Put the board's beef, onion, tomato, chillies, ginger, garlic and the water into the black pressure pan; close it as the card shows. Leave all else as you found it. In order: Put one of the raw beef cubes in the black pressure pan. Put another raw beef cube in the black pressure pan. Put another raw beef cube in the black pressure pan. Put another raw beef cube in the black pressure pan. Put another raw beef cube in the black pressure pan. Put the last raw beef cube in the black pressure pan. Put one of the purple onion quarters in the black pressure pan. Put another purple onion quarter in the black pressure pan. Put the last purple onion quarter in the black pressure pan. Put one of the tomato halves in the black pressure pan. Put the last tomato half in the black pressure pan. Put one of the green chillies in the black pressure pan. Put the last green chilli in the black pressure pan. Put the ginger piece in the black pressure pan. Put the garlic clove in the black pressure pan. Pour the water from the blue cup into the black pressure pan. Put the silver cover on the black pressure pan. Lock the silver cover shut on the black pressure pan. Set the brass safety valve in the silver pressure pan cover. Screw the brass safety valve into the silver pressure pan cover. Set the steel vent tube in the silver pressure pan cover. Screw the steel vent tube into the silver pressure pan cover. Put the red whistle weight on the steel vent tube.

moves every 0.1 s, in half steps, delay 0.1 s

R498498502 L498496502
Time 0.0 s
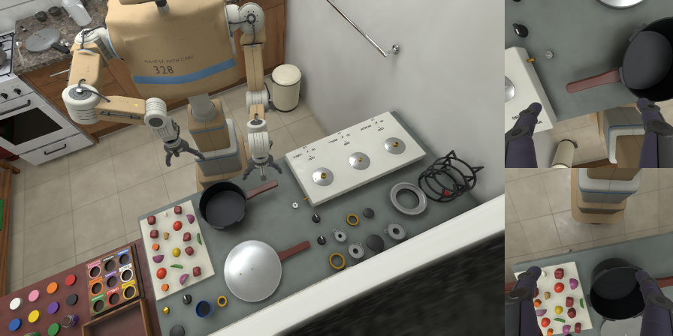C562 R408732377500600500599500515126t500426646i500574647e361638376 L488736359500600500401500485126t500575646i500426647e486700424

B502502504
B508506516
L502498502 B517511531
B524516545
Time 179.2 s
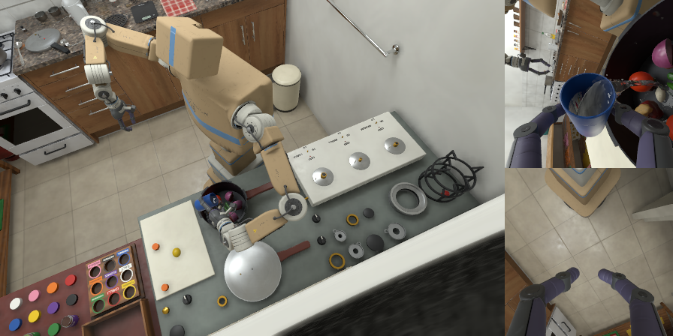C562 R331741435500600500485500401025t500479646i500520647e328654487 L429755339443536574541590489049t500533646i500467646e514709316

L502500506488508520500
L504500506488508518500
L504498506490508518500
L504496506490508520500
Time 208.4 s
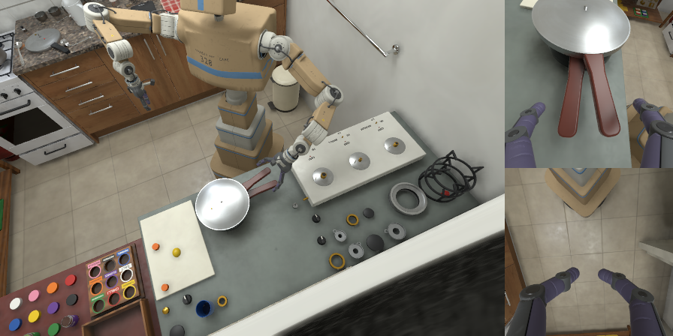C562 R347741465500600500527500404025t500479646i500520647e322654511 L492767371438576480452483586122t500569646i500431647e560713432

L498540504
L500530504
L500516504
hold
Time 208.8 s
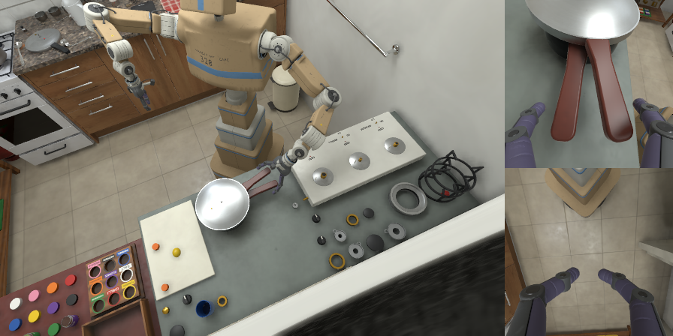C562 R347741465500600500527500404025t500479646i500520647e322654511 L492774371438576480451482585122t500569646i500431647e559716434

L500496502
Lt500495500i500505500
hold
Li500505500
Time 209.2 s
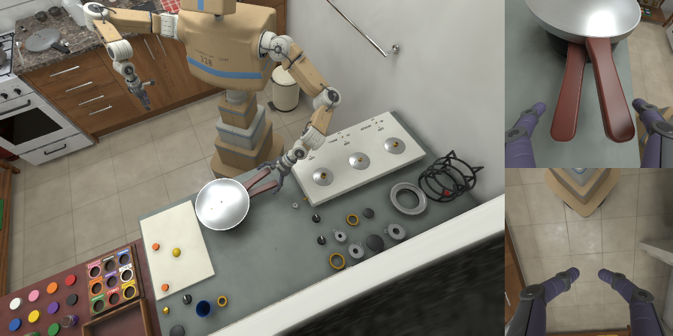C562 R347741465500600500527500404025t500479646i500520647e322654511 L492774371438576479451482585114t500566646i500435647e559716434

Lt500497500i500505500
Li500505500
Lt500498500i500505500
Lt500497500i500505500
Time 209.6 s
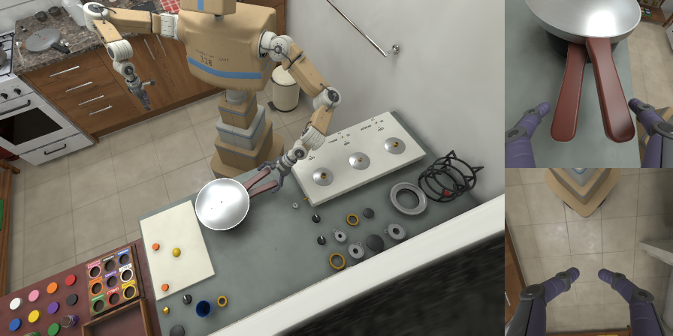C562 R347741465500600500527500404025t500479646i500520647e322654511 L492774371438576479451482585105t500562646i500440647e559716434

Lt500497500i500505500
Lt500497500i500505500
Lt500497500i500505500
Lt500497500i500505500
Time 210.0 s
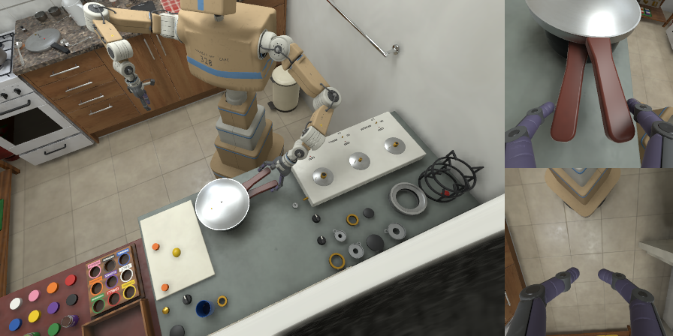C562 R347741465500600500527500404025t500479646i500520647e322654511 L492774371438576479451483585096t500559646i500446647e559716434

Lt500497500i500505500
Lt500496500i500500501
Lt500496500i500499500
Lt500498500i500506500
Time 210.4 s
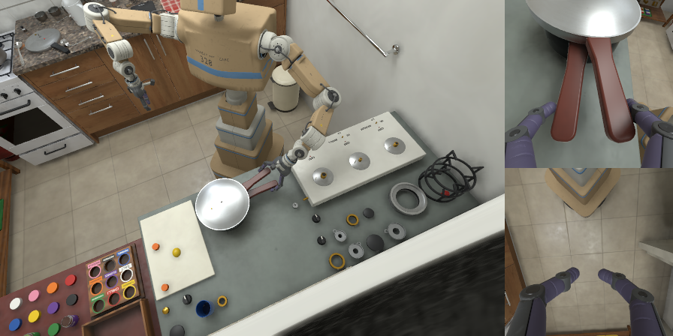C562 R347741465500600500527500404025t500479646i500520647e322654511 L492774371438576479451483585092t500555646i500446647e559716434

Lt500493501i500517500
Lt500486500i500528498
Lt500482500i500533497
hold
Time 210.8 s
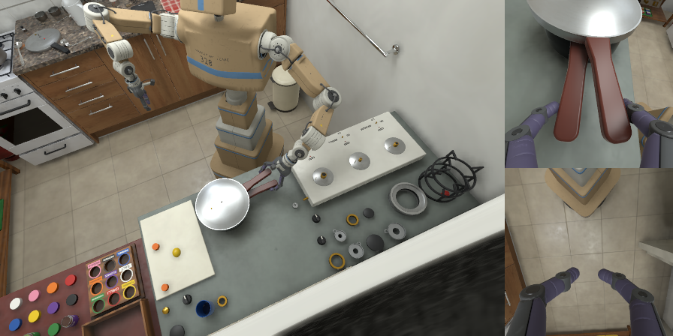C562 R347741465500600500527500404025t500479646i500520647e322654511 L492774370438576479450483585070t500545646i500458647e559716434

Lt500484498i500529494
Lt500483497i500526493
Lt500479495i500527492
Lt500480495i500526492
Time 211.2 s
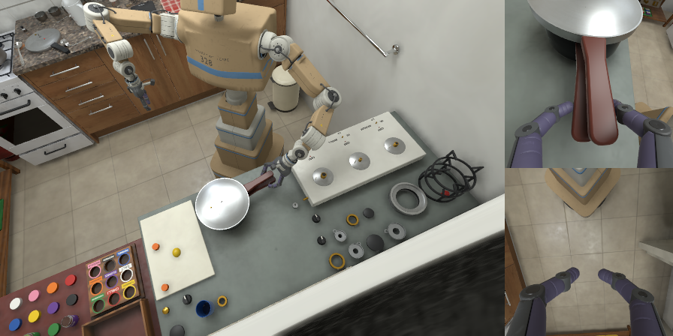C562 R347741465500600500527500404025t500479646i500520647e322654511 L492774371438576479450483585038t500530645i500475645e559716434

Lt500483496i500524493
Lt500486497i500523493
Lt500486497
Lt500485496i500523492
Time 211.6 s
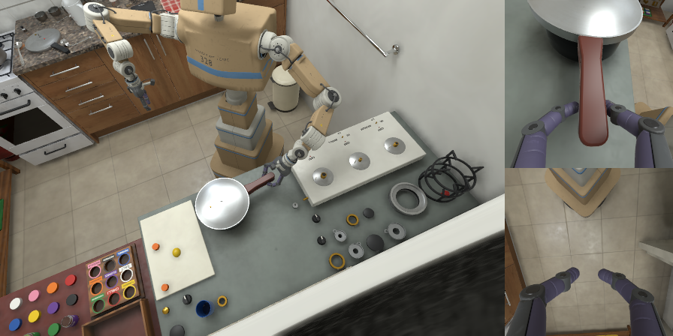C562 R347741465500600500527500404025t500479646i500520647e322654511 L492774371438576479451482585027t500524645i500480645e559716434

Lt500484495i500524490
Li500524490
hold
hold
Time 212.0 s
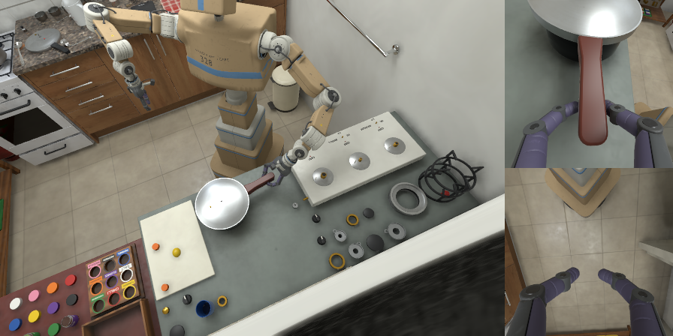C562 R347741465500600500527500404025t500479646i500520647e322654511 L492774371438576480451482585027t500524645i500481645e559716434

Lt500490497i500515495
Lt500498500i500503500
Lt500502500i500498500
Lt500504500i500497500
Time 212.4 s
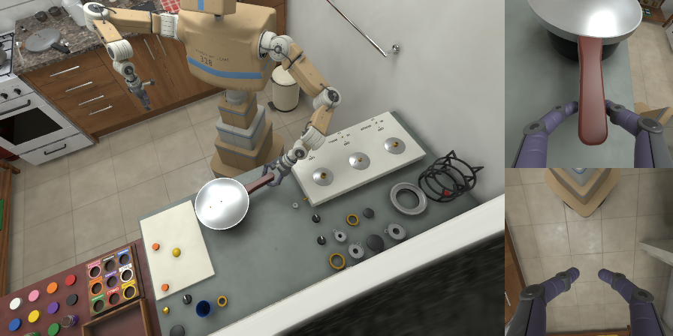C562 R347741465500600500527500404025t500479646i500520647e322654511 L492774371438576479451482585029t500525645i500479646e559716434

Lt500506500i500492500
Lt500507500i500490500
Lt500503501i500492501
hold
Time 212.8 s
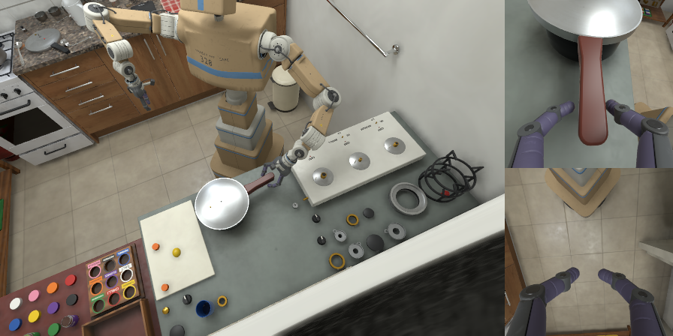C562 R347741465500600500527500404025t500479646i500520647e322654511 L492774371438576479451482585045t500532645i500470646e559716434

L500492504
L500480504
L498462502496498500500
L492438498492494500500
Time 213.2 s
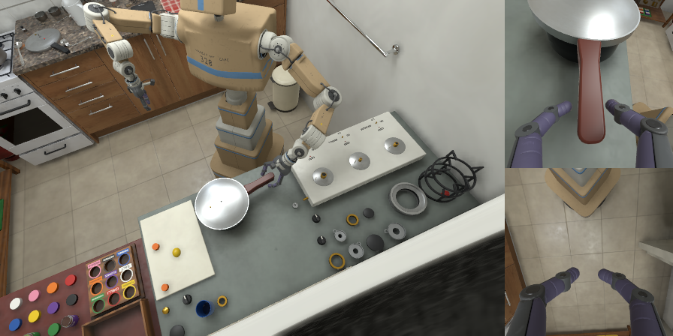C562 R347741465500600500527500404025t500479646i500520647e322654511 L492770371438575478450483585046t500531646i500469647e560714434

L482422494486490498500e514476500
L472420492480486498500
L470432492478484498500
L476450492482486498500
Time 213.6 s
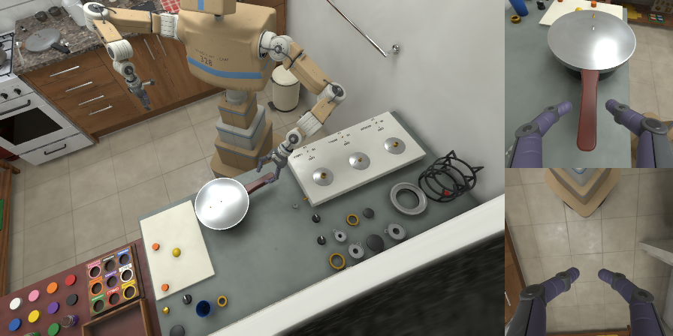C562 R347741465500600500527500404025t500479646i500520647e322654510 L487755368442573463442495581046t500531646i500469647e563711434

L486468496488492500500
L494484500494496500500
hold
hold
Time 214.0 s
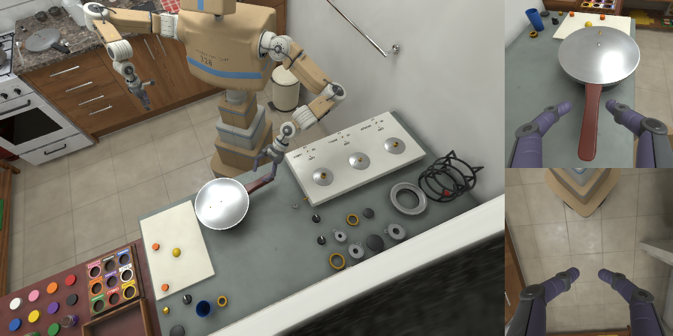C562 R347741465500600500527500404025t500479646i500520647e322654510 L485751367445571456438500579046t500531646i500469647e563710434

hold
hold
hold
hold
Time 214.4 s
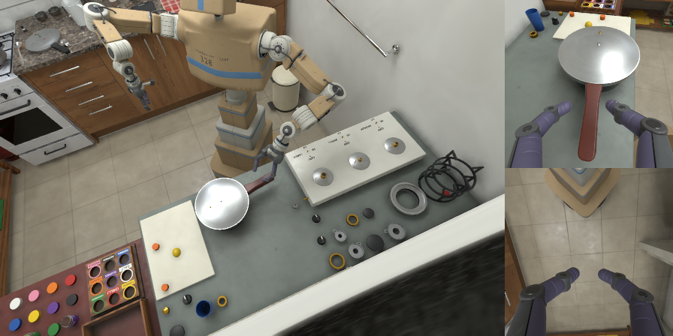C562 R347741465500600500527500404025t500479646i500520647e322654511 L485751367444571456438500579046t500531646i500469647e563711434

hold
hold
hold
hold
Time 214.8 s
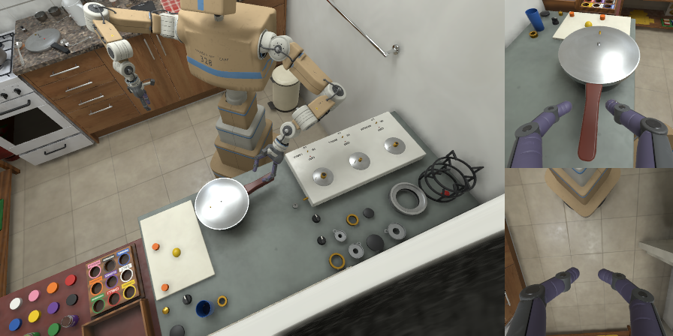C562 R347741465500600500527500404025t500479646i500520647e322654511 L485751367444571456438500579046t500531646i500469647e563711434

hold
hold
hold
hold
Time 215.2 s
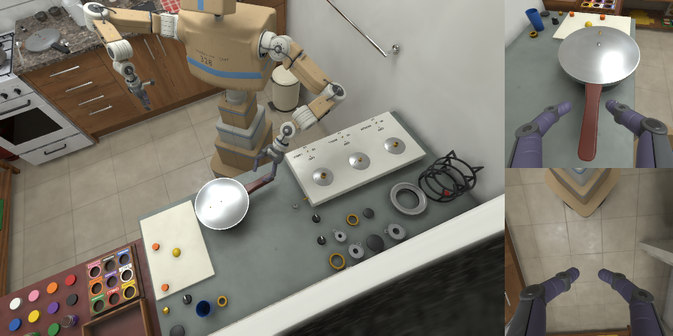C562 R347741465500600500527500404025t500479646i500520647e322654511 L485751367444571456438500579046t500531646i500469647e563711434

hold
hold
hold
hold
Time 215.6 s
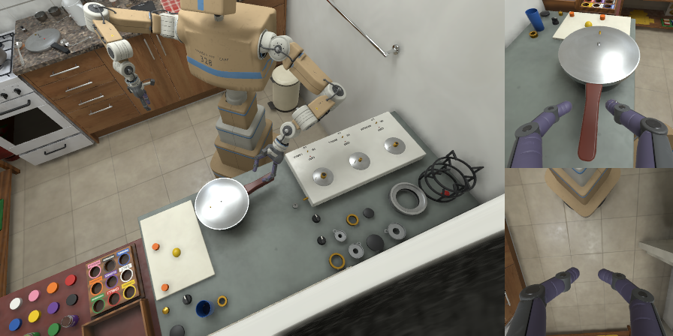C562 R347741465500600500527500404025t500479646i500520647e322654511 L485751367444571456438500579046t500531646i500469647e563711434

hold
hold
hold
hold
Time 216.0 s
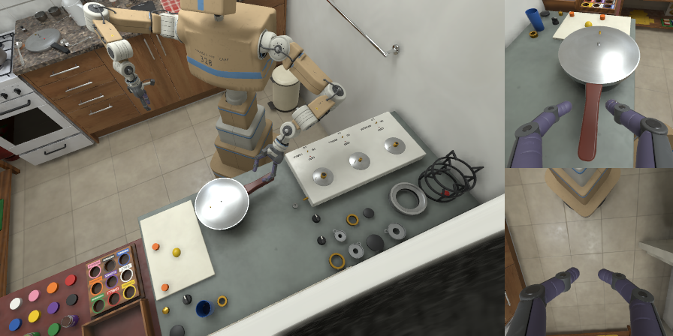C562 R347741465500600500527500404025t500479646i500520647e322654511 L485751367444571456438500579046t500531646i500469647e563711434

hold
hold
hold
hold
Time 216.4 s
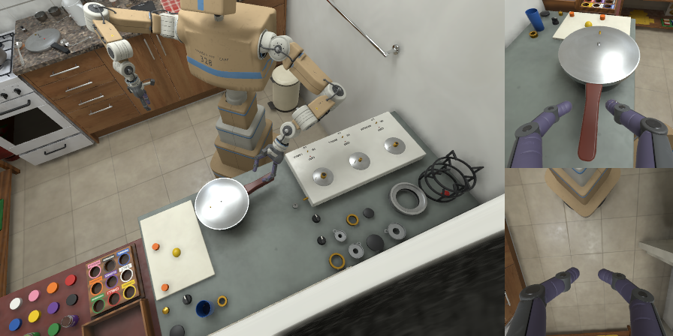C562 R347741465500600500527500404025t500479646i500520647e322654511 L485751367444571456438500579046t500531646i500469647e563711434

hold
hold
hold
hold
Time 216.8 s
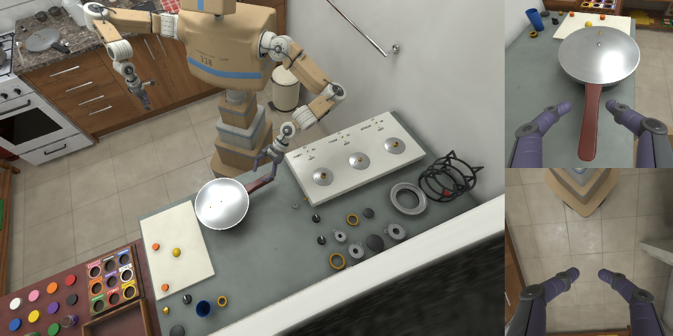C562 R347741465500600500527500404025t500479646i500520647e322654511 L485751367444571456438500579046t500531646i500469647e563711434

hold
hold
hold
hold
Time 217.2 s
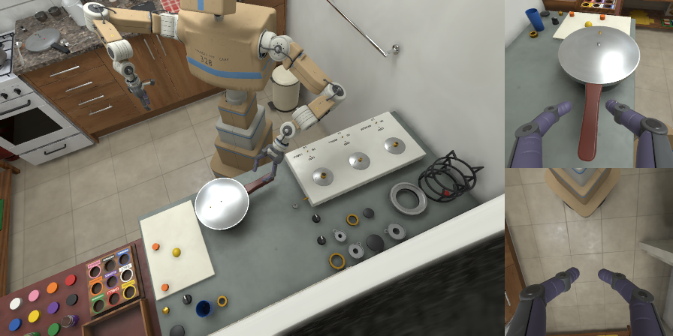C562 R347741465500600500527500404025t500479646i500520647e322654511 L485751367444571456438500579046t500531646i500469647e563711434

hold
hold
hold
hold
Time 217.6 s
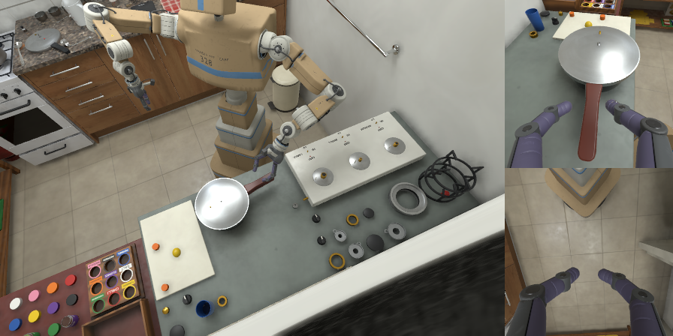C562 R347741465500600500527500404025t500479646i500520647e322654511 L485751367444571456438500579046t500531646i500469647e563711434

hold
hold
hold
hold
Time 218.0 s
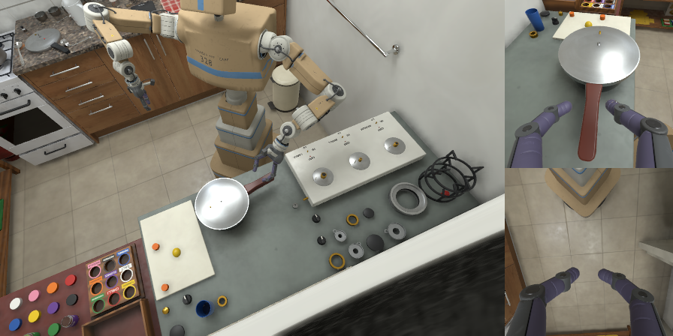C562 R347741465500600500527500404025t500479646i500520647e322654511 L485751367444571456438500579046t500531646i500469647e563711434

hold
hold
hold
hold
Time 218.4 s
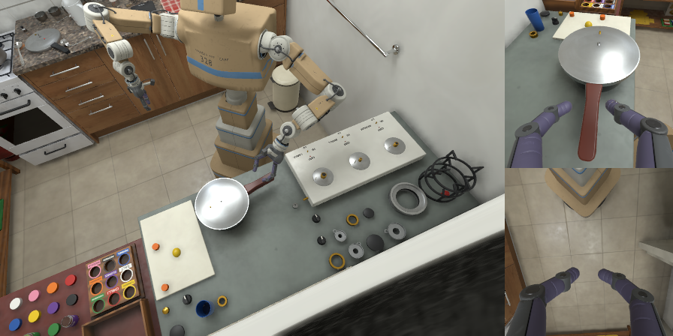C562 R347741465500600500527500404025t500479646i500520647e322654511 L485751367444571456438500579046t500531646i500469647e563711434

hold
hold
hold
hold
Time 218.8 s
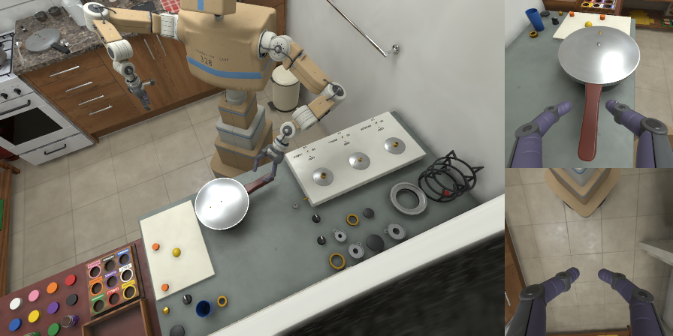C562 R347741465500600500527500404025t500479646i500520647e322654511 L485751367444571456438500579046t500531646i500469647e563711434

hold
hold
hold
hold
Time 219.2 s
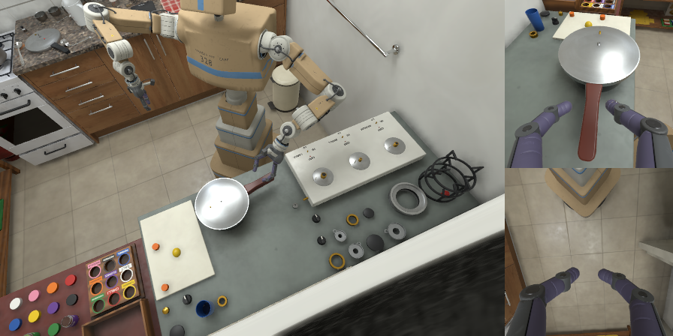C562 R347741465500600500527500404025t500479646i500520647e322654511 L485751367444571456438500579046t500531646i500469647e563711434

hold
hold
hold
hold
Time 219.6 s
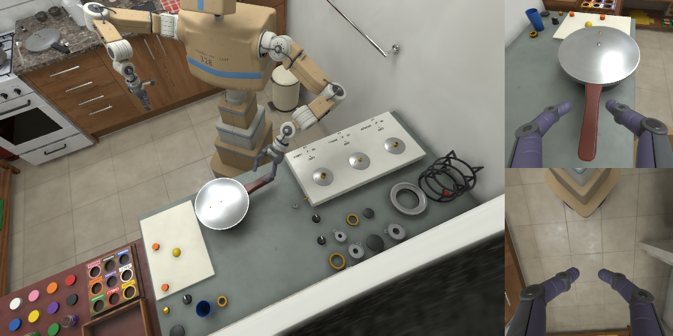C562 R347741465500600500527500404025t500479646i500520647e322654511 L485751367444571456438500579046t500531646i500469647e563711434

hold
hold
hold
hold
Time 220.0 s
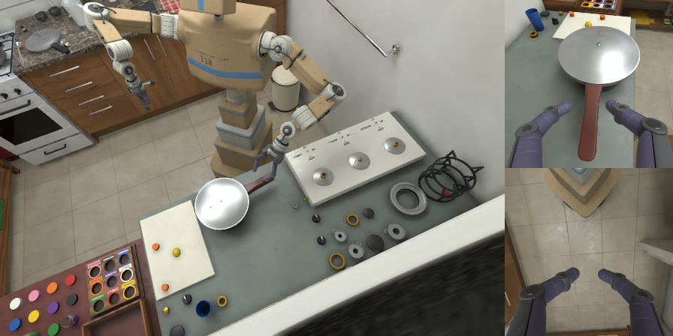C562 R347741465500600500527500404025t500479646i500520647e322654511 L485751367444571456438500579046t500531646i500469647e563711434

L506502506504502508500t500504500i500497500
L512510510508502516500t500505500i500495500
L522518512512504526500t500505500
L526522514514504530500
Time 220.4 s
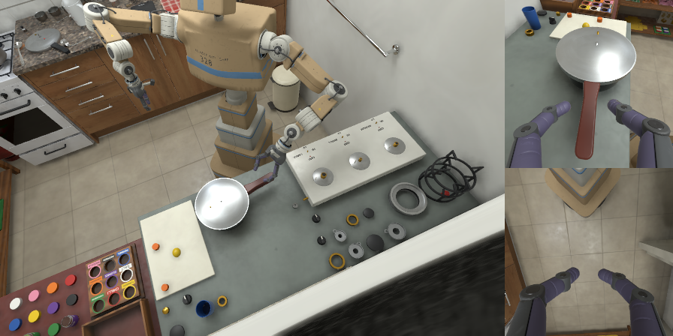C562 R347741465500600500527500404025t500479646i500520647e322654511 L487753369436566461440489579053t500535646i500465647e566711438

L528522516514504532500
L528524516514504534500
L526524516514504534500
L526526516514504532500
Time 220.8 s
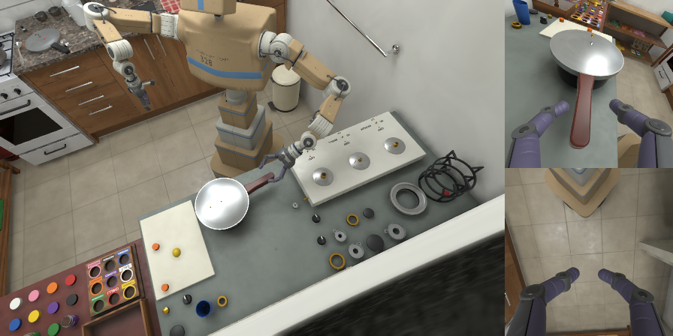C562 R347741465500600500527500404025t500479646i500520647e322654511 L493759372420552470448466579056t500536646i500464647e570713444

L522532514512504528500
L514538512510504520500
L506542508506502510500
L502544506
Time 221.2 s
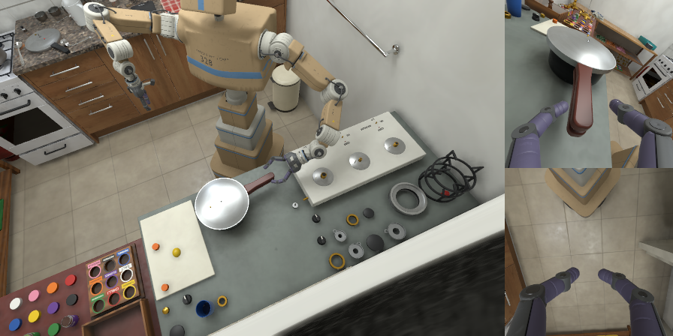C562 R347741465500600500527500404025t500479646i500520647e322654510 L496767374412541476457453577056t500537646i500464647e567718444

L498536504
L498528504
L500514502
L500502502
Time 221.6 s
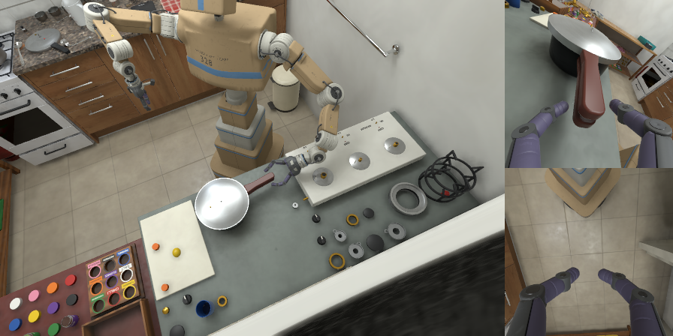C562 R347741465500600500527500404025t500479646i500520647e322654510 L497774374412541476456453577056t500537646i500464647e564720443

hold
Lt500495500i500505500
hold
Lt500495500i500505500
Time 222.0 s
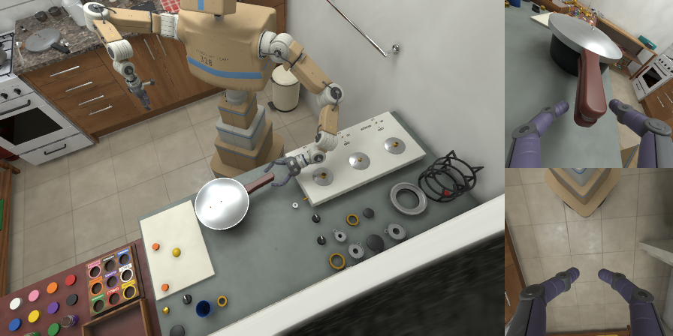C562 R347741465500600500527500404025t500479646i500520647e322654510 L496774374412542476456453577050t500533646i500467647e565721443

Lt500495500i500505500
Lt500495500i500505500
Lt500495500i500505500
Lt500495500i500505500
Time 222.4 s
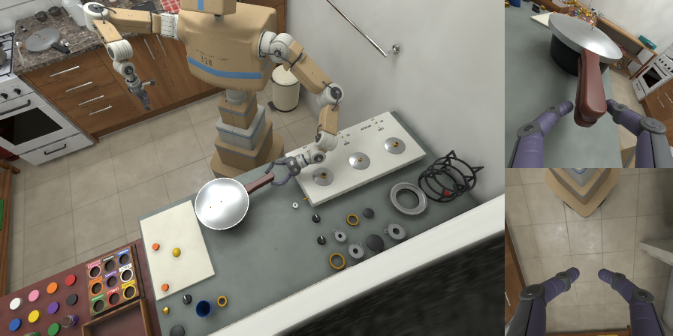C562 R347741465500600500527500404025t500479646i500520647e322654510 L496774374412542476456453577038t500527646i500472647e565720443

Lt500495500i500505500
Lt500495500i500505500
Lt500496499i500506498
Lt500486495i500521492
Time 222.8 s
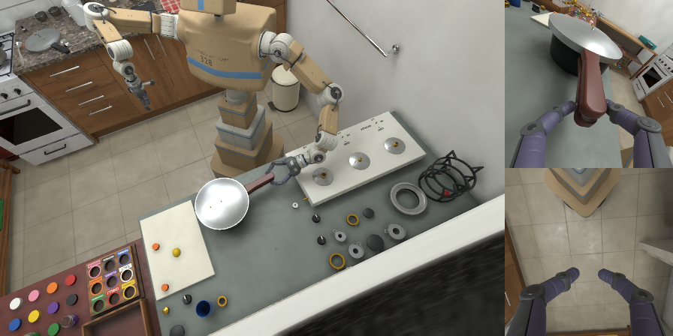C562 R347741465500600500527500404025t500479646i500520647e322654510 L496774374412542476456453577033t500524647i500475647e565720443

Lt500475489i500536482
Lt500468484i500545474
Lt500475487i500540477
Lt500481490i500529484
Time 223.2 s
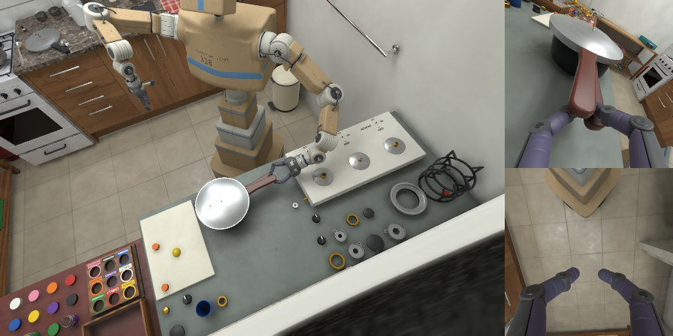C562 R347741465500600500527500404025t500479646i500520647e322654511 L496774374412542476456453577000t500507640i500495639e565721443

Lt500481491i500526486
hold
Lt500480489i500528483
Lt500479488i500529482
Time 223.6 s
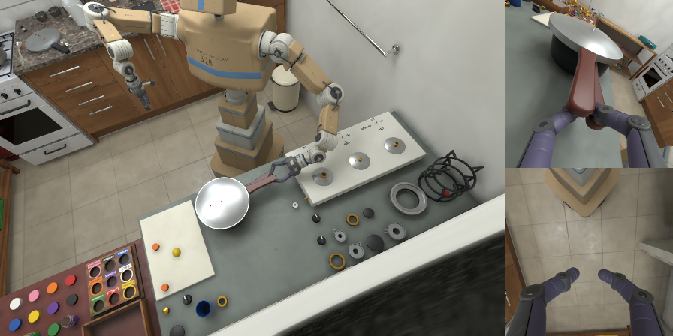C562 R347741465500600500527500404025t500479646i500520647e322654510 L497774374412542476456453577000t500507642i500495641e565720443

Li500531479
Lt500478487
Li500532478
hold
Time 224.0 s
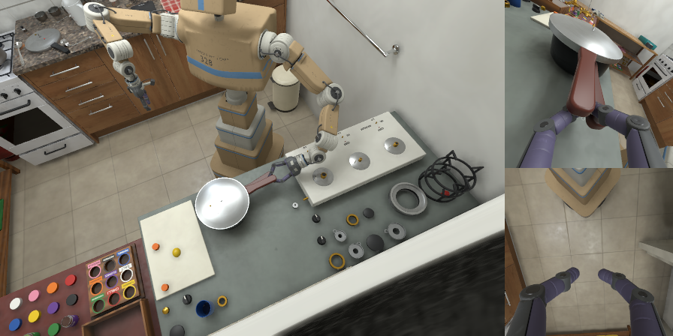C562 R347741465500600500527500404025t500479646i500520647e322654510 L497774374412542476456453577000t500507642i500496642e565720443

hold
Lt500477487
Lt500477486
Lt500476486i500532477
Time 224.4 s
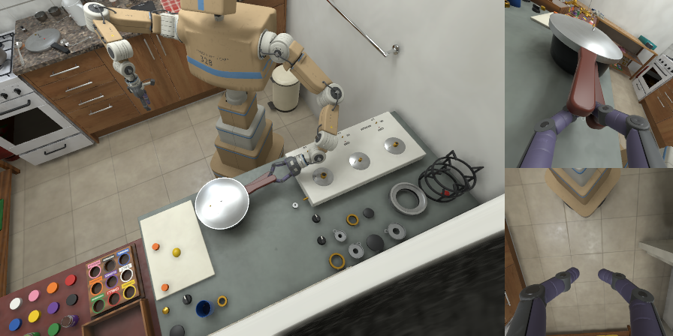C562 R347741465500600500527500404025t500479646i500520647e322654510 L497774374412542476456453577000t500507643i500496642e565720443

Lt500498500i500506499
Lt500487494i500521489
Lt500477485i500534475
hold
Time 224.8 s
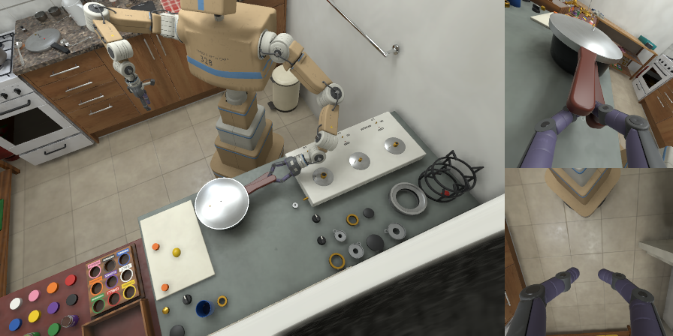C562 R347741465500600500527500404025t500479646i500520647e322654510 L497774374412542476456453577000t500508643i500496643e565720443

Lt500477486i500532477
Lt500483491i500525485
Lt500488495i500518491
Lt500491496i500514493
